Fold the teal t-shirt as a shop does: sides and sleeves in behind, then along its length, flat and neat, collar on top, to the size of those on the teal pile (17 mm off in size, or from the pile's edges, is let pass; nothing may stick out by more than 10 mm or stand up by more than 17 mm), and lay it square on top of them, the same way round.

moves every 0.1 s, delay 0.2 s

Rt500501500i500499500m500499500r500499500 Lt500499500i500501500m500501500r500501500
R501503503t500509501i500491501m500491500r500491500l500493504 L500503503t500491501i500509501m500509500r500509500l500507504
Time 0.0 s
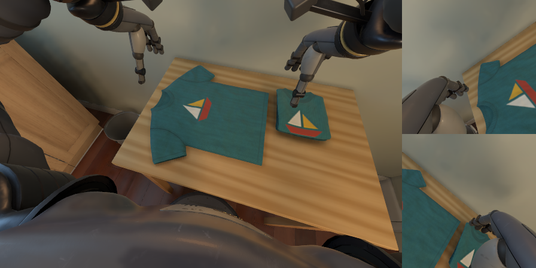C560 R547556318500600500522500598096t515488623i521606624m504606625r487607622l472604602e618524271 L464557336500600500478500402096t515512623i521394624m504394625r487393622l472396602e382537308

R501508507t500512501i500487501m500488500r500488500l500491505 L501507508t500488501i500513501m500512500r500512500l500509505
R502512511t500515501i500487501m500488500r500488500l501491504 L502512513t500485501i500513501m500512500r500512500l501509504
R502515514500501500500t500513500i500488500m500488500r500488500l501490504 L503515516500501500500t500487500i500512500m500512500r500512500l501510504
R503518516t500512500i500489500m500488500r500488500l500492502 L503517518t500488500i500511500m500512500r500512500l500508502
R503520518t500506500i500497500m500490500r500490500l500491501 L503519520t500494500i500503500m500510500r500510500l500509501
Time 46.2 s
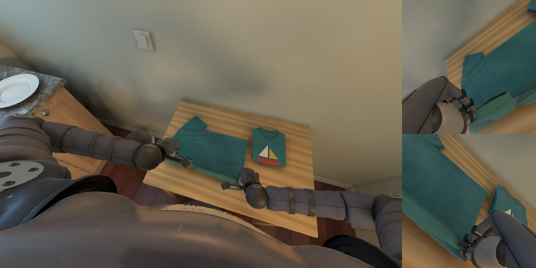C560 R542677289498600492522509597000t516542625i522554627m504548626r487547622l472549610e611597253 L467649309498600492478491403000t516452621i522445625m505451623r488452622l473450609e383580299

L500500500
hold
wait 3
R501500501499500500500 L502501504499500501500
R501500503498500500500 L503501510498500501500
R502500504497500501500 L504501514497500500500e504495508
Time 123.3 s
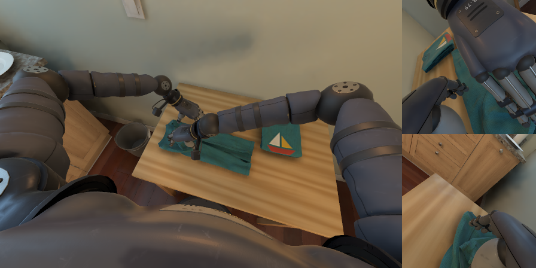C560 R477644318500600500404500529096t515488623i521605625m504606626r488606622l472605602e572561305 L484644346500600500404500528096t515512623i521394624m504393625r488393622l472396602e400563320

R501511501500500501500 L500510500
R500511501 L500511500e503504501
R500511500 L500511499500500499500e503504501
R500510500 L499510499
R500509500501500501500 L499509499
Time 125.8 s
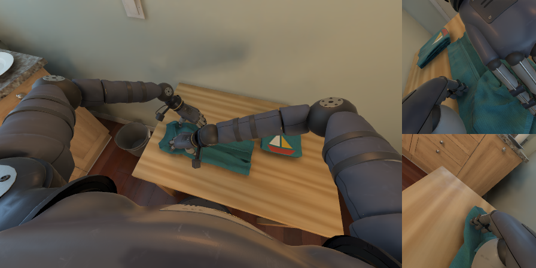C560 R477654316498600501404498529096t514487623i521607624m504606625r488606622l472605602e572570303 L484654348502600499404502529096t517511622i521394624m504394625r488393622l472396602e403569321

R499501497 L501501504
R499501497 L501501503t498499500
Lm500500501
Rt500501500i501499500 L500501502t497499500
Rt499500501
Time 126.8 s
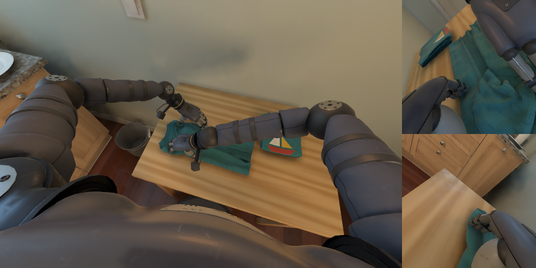C560 R476654314498600501404498529096t516488623i521606624m504606625r488606622l472605602e572572302 L485654350502600499404502528096t515508623i521394624m504393626r488393622l472396602e405570321

R500494500t500510500i500490500m500489500r500490499 L500494500t500489500i500512500m500512500r500512500l501510504
R501492500t500510500i500489500m500488500r500489500l500494503 L500493500t500492499i500511500m500511500r500512500l500512502
R501491500t500513500i500489500m500488500r500488500l500487503 L500491500t500490500i500512500m500512500r500512500l500513501
R501490500t500512500i500489500m500488500r500488500l500482502 L501490500t500488500i500512500m500512500r500512500l500511500
R500489500t500508500i500495500m500489500r500488500 L501489500t500490500i500505500m500512500r500512500l500504500
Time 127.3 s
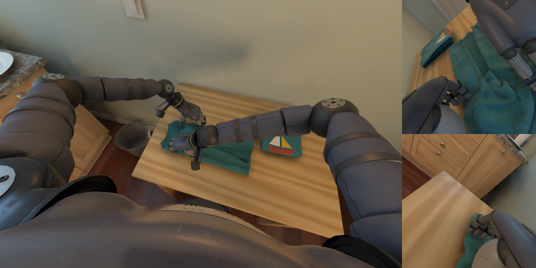C560 R476651313498600501404498529062t515509625i521583626m504588626r488589622l472593608e573570303 L485651350502600499404502528061t515490625i521417626m504412625r488413622l473415610e404569321

R501489500t500502500i500496500m500495500r500495500l500496500 L501489499t500498500i500505500m500505500r500505500l500504500
R504488499t500502500m500496500r500496500l500499500 L504487498500499500500t500498500m500505500r500505500e498489502
R508486497500501501500t501511498i500492499m500496499r500493500l500494500 L508485498500498500500t501490498i500507499m500503499l500503500
R515484496t500501500i500499500m500498500r500498500l500499500 L515484496500497501500t500499500i500501500m500502500r500502500
R523484494500502501500t500498500 L522485493500497501500t500501500m500502500
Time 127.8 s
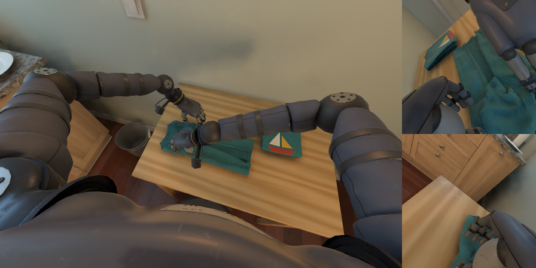C560 R477645313498600501404498529041t515519625i521575626m504575626r488576622l473577609e575566303 L486645350502600500404502527038t515480625i521428625m504425625r488426622l473424609e403565321

R529487492i500503500m500501500e528488491 L528487491501496501500
R532492490500503500500 L530491490501495501500
R536496489500504500500 L535495489500494501500
R541499488500505500500 L540499488500493501500e531491514
R547500487500506500500 L547500486500492501500e538488515
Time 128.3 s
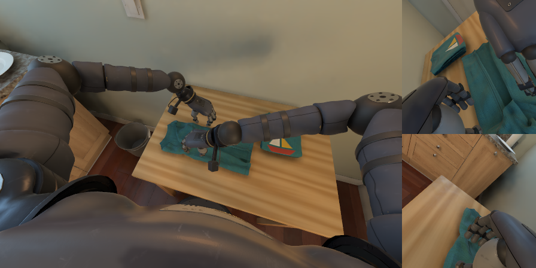C560 R491639309497600502406496533040t515519624i521574625m504574625r488575622l472577609e588562299 L499639346500600500402500520035t515478624i521428625m504428625r488427622l473425609e408560325

R552501486500506501500 L552500485500491501500e544488514
R553500485500506501500 L553499483500491501500e550489512
R552500485500506500500 L552499483500491501500e550491508
R548500486500506500500 L549499485501492500500e547495504
R543500487500506500500 L544500486501492500500e544498501
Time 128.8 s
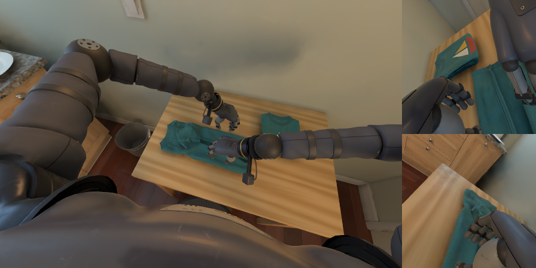C560 R517638302495600502410495543040t515519624i521574625m504574625r488575622l472577609e612561281 L525639338498600500400498505035t515478624i521428625m504428625r488427622l473425609e429554333

R536501489499505500500 L537500488500492500500e537500499
R528501491499505500500 L530500490500492501500e530501498
R521501494500504500500 L522501493500494501500e522504497
R517502495500503500500 L517502494500496500500e517506497
R513504496500502500500 L514504495500497500500e515506497
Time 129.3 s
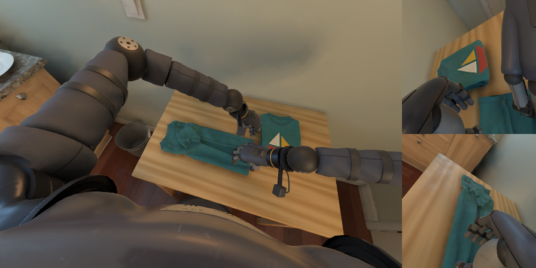C560 R537639296495600503415494552040t515519624i521574625m504574625r488575622l472577609e626555260 L546639332496600500401496491035t515478624i521428625m504428625r488427622l473425609e451553333

R511507496500502500500 L512506494500497500500e514507497
R509506497 L510506496500497500500e512506497
R507506497500501500500 L508506497500498500500
R505506498500502500500 L505506497500499501500
R503505498 L503505498500499501500
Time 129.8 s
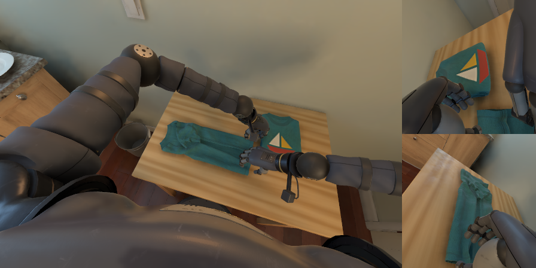C560 R544642294495600503417494555040t515519624i521574625m504574625r488575622l472577609e630555252 L553642329495600499401495485035t515478624i521428625m504428625r488427622l473425609e459557332

R501503499501501501500 L502503499500499500500
R500501500
R500500500500500500500
hold
hold
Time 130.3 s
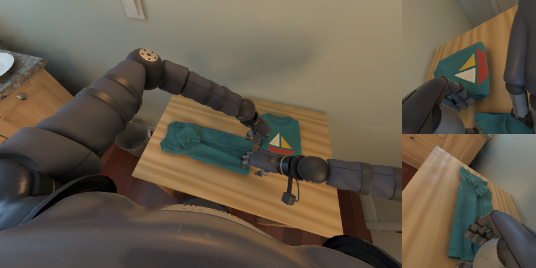C560 R545644294494600504418492557040t515519624i521574625m504574625r488575622l472577609e630557249 L554644328495600499401495484035t515478624i521428625m504428625r488427622l473425609e461559331

R499502500 L500502500
R498505501 L500505501
R498508501 L500508501
R498509501 L500509501
R498510501 L500510501
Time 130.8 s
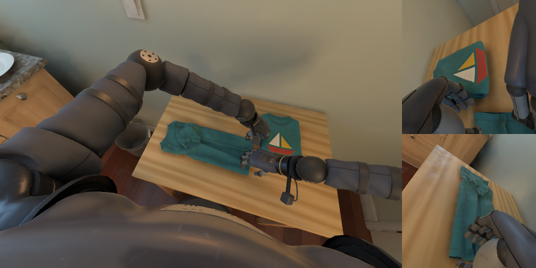C560 R544645294494600504418493557040t515519624i521574625m504574625r488575622l472577609e630558250 L554645329495600499401495484035t515478624i521428625m504428625r488427622l473425609e461559331

R498511501 L500511501
R499511500 L500512501
R500511500 L500512500500500501500
R500510500 L500511500
R500510500 L500509500
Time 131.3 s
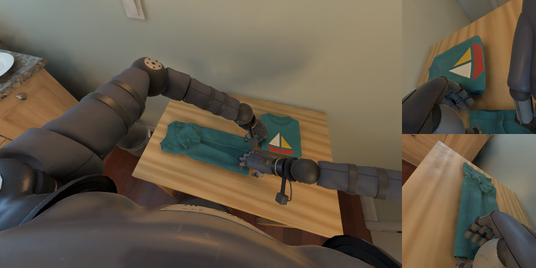C560 R544651294494600504418493557040t515519624i521574625m504574625r488575622l472577609e629562251 L554651329495600499401495484035t515478624i521428625m504428625r488427622l473425609e462563329

R500508500 L500508499
R499506499 L500507500
R500503500
L500502500m500499500
Li500499500
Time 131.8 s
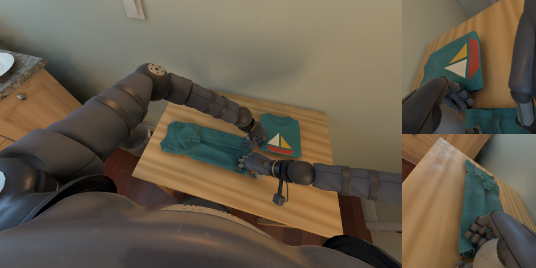C560 R544655294494600504418493557040t514519624i521574625m504574625r488575622l472577609e628565252 L555655329494600499401494484035t515479624i521429625m504428625r488427622l473425609e464566329

hold
Rt500505500i500496500m500496500r500495500l500496500 Lt500496500i500503500m500504500r500504500l500503500
Rl500495500 Lt500495500i500504500r500505500l500504500
Rt500506500i500495500m500495500r500495500l500495500 Lt500495500m500505500r500505500l500504500
Ri500495500m500495500r500495500l500495500 L500501500t500495500i500504500m500505500r500505500l500505500
Rt500505500i500495500m500495500r500495500l500495500 Lt500495500i500504500m500505500r500505500l500505500
Rt500505500i500495500m500495500r500494500l500495500 Lt500495500i500504500m500505500r500505500l500505500
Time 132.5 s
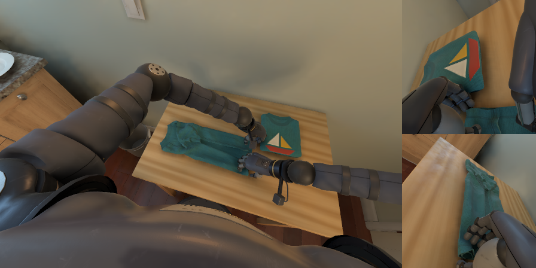C560 R544655294494600504418493557034t515522624i521570625m504570625r488570622l472572609e628565252 L555655329494600499401494484029t515476625i521432625m504432625r488432622l473429609e464566329

Rt500506500i500495500m500495500r500494500l500495500 Lt501494500i500504500m500505500r500505500l500505500
Rt500506500i500495500m500495500r500494500l500495500 Lt501494500i500504500m500505500r500505500l500506500
Rt500506500i500494500m500495500r500494500l500495500 Lt501493499i500505500m500505500r500505500l500506500
Rt500506500i500494500m500495500r500494500l500495500 Lt500493499i500505500m500505500r500505500l500506500
Rt500506500i500494500m500495500r500494500l500495500 Lt500493499i500505500m500505500r500505500l500506500
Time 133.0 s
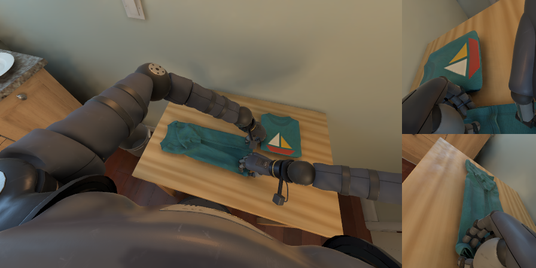C560 R544655294494600504418493557020t515528625i521563626m504563625r488561622l472564609e628565252 L555655329494600499402494484017t515471625i521438625m504440625r488440622l472437609e464566329

Rt500506500i500493500m500495500r500494500l500495500 Li500505500m500505500r500505500l500506500
Rt501506499i500492499m500495500r500494499l500494500 Lt500495500i500505500m500505500r500506500l500506500
Rt501507500i500491499m500494500r500494499l500494500 Lt500494500i500506500m500505500r500506500l501506500
Rt500507500i500491498m500494500l500494500 Lt501498499i500506499m500506499r500505500
Rt500507500i499497499m500494500r500497500l500495500 Li500508498m500505499
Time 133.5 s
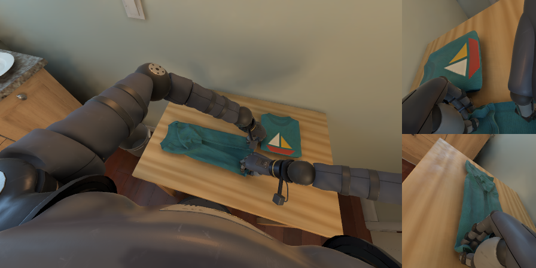C560 R543655294494600504418492556006t515536625i521556627m504556626r487552622l472556609e628565252 L555655329494600499402494484004t514466625i521445626m504447626r488448622l472447610e464566329

Rt501507498i499495498m500498499 Lt502480494i499510496m501505497
Rt503522492i498487495m501493496 Lt504465485i498517492m501508495
Rt505537482i498478491m501489494 Lt506454476i497522488m501511493
Rt507545474i497473487m501486493
hold
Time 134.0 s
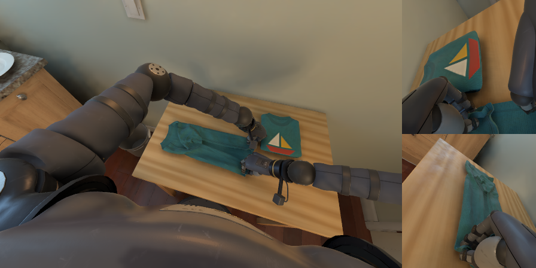C560 R543654294494600505418492556001t514538626i521554626m503554626r487548622l472549610e628565252 L555655329494600499401494484001t514464625i521448626m504450626r488453622l473451610e464566329

Ri497473487 Lm500514492
Rt508545474
hold
Rt508546474m504486493 Li497526487
hold
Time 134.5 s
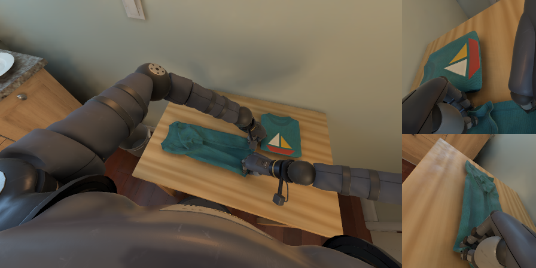C560 R543654294494600504418492556000t513539625i522551626m501553626r487547622l472549609e628565252 L555655329494600499401494484000t515462625i521447626m502450626r488453622l473451610e464566329

hold
hold
L500502500
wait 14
R501499500 L500498500
R501495500 L499494500500500499500e498493503
R499491501 L498490501500501499500
R498487501500499499500 L497487501500502499500m503511494
R497485501499499499500 L497484501t506458476i496528487m503512494
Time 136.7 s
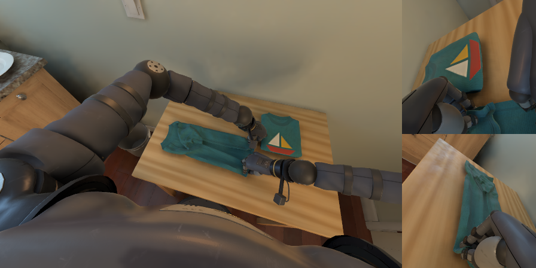C560 R543652294494600504418493557000t513539625i522551626m501553626r487547622l472549609e628564251 L554653329495600500401495484000t515461624i522446627m502452625r488453622l473451610e463564329

R495484501499499499500 L495484501500501499500
R493482502499499499500 L494482502500502498500
R492481502499499498500e498487512 L492481503500503498500m500514492
R490481503498498498500 L490481503500504497500
R488481503498498497500 L488481503500504497500
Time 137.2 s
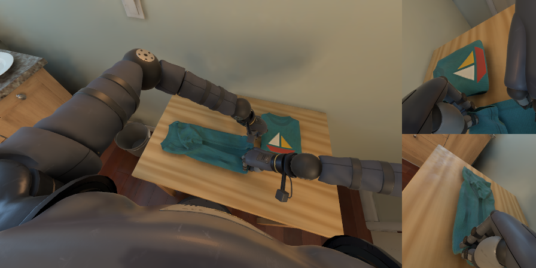C560 R541644295496600503417495555000t512540625i522551626m501553626r487547622l472549609e628559254 L552644330497600500401497487000t516461625i522447626m505451626r488453622l473451610e459559331

R486481504498498497500 L486481504500503497500
R485482504498498498500 L485482504500503497500e482486503
R485484505499499498500 L485484504500503498500
R486486505499499498500 L486486504500503498500
R487488503499499498500 L488489503500503498500
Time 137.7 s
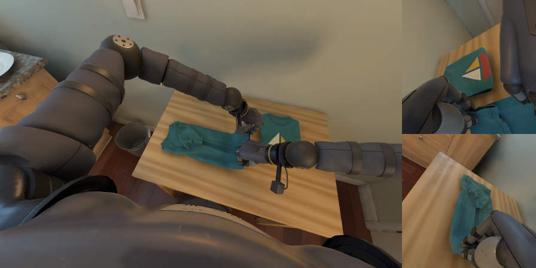C560 R534635297500600499415501552000t512540625i522551626m501553626r487547622l472549609e625553263 L545635332503600500400503494000t516461625i522447626m505451626r488453622l473451610e449553333

R490489503499499499500 L490490503
R494494502 L494494502
L498498500
hold
hold
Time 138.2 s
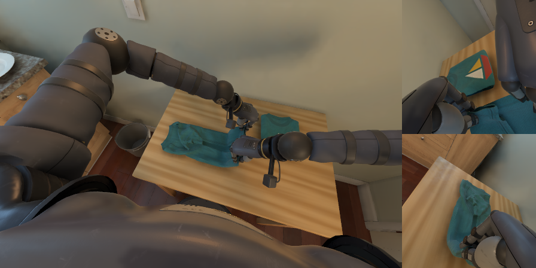C560 R530630298503600498414503551000t512541625i522551626m501553626r487547622l472549609e622550271 L540630333505600500400505497000t516461625i522447627m505451626r488453622l473451610e442549334

hold
hold
hold
hold
hold
hold
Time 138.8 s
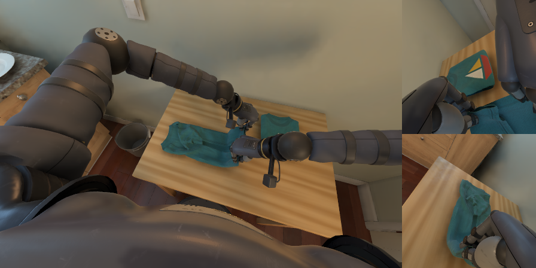C560 R529630299503600498414503551000t512541625i522551626m501552626r487547622l472549609e621550271 L540630333505600500400505497000t516461625i522447627m505451626r488453622l473451610e442549334

hold
R499499500 L499499500500501499500
R495495501500499499500 L495495501
R491490502 L491490503500502499500
R487487504499499499500 L487486504500503498500
R485485505499499498500 L484485504500504497500
R482484505499498498500 L482484505500504497500
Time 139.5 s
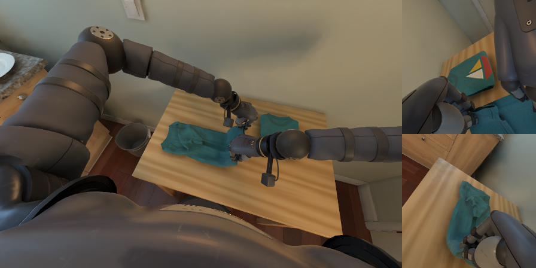C560 R528628299503600498414504550000t512541625i522551626m501552626r487547622l472549609e620549273 L538628334506600500400506499000t516461625i522447627m505451626r488453622l473451610e439548334

R480484505499498498500 L480485506500504497500
R477486507499498498500 L478486507500505497500
R475488508499497498500 L475488507499505497500
R472490509499497497500e471488527 L472490509499505496500
R469491509499498497500e468489527 L469492509499506495500i496528486
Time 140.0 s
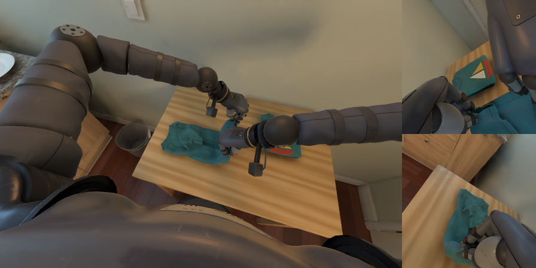C560 R518620302507600496412508547000t512541625i522551626m501552626r487547622l472549609e611543284 L529620337511599500401511507000t516461625i522447627m505451626r488453622l473451610e425548332

R467493510499498497500e464491526 L467493510499507495500
R467495510498497497500t509543475 L466495510499507495500
R468497510498497497500 L467498510499506495500e472513485
R469499509499498498500 L469501509499505495500e476510486
R470503508500499498500 L471503509499505495500
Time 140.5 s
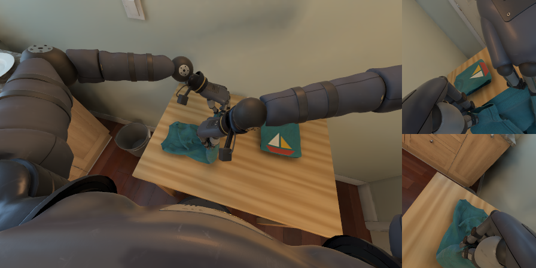C560 R502616307513599494411514542000t512541625i522551626m501552626r487547622l472549609e594538298 L513615341520598497404520517000t517461625i522446627m505451626r488453622l473451610e407555326

R472506508499499498500 L472506509499505496500
R474507508499499498500 L473508509499505496500
R476509507499499498500 L475510507499504496500
R478510506 L478511506499503497500
R481510506500499499500 L481510506499503498500
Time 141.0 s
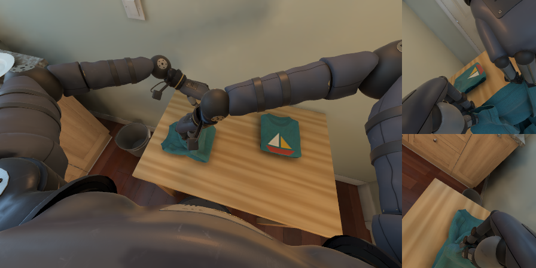C560 R486618311518598492410519539000t512542625i522551626m501552626r487547622l472549609e576540306 L497618346528596493408529525000t517460625i522446627m505451626r488453622l473451610e397562319

R484510505500499499500e480503504 L484510505499503498500
R487509504500499499500e483503503 L488509504499503498500e498504497
R492504503 L493505502
R498501501
L500501499
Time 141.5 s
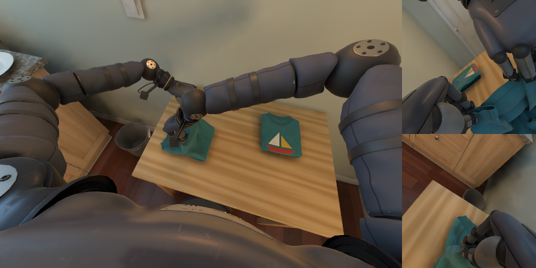C560 R476622314520597491410522537000t512542625i522551626m501552626r487547622l472549609e564542308 L487622349532594489411534530000t517460625i522446627m505451626r488453622l473451610e394566315

hold
L500500500
hold
hold
hold
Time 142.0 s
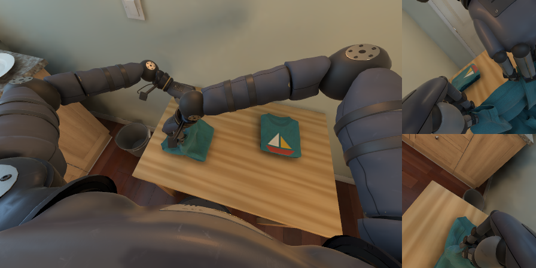C560 R476623315520598491410522537000t512542625i522551626m501552626r487547622l472549609e564543309 L486623349532594489411534530000t517460625i522446627m505451626r488453622l473451610e394566315

hold
hold
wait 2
R497501501e497506501 L498501501500500499500
R495503501500500499500e495509501 L495503502500501499500
R493504502e494512501 L493504502500501498500e499502499
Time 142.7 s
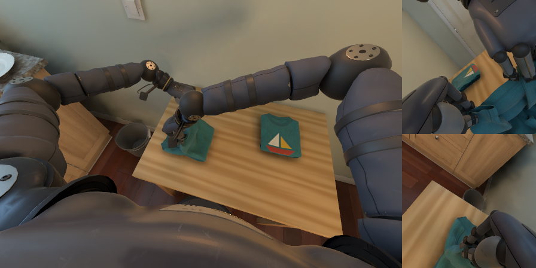C560 R476623315520598491410522537000t512542625i522551626m501552626r487547622l472549609e564543308 L487623349532594489411534530000t517460625i522446627m505451626r488453622l473451610e394566315

R492505502500500499500e494514501 L492505502499501498500e498504497
R491505502499499499500e493515500 L491506502499501498500
R491506502e492515500 L490507502499502498500
R490507503500499499500e490513500 L490507503500502498500
R490509503e488514500 L490509503499502498500
